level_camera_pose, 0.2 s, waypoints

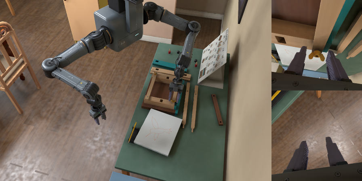R -255 1292 878, 6 100 -2, -71 3 -70, 42. L 240 1357 1085, -16 84 -51, 96 1 -28, 46. Base. Camera 1464, -2 75 66, 100 2 0
R436823470506600498429503430042 L560839521484584449596501472046 B500500500

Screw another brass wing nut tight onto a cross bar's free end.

L560839520488591461596501472046
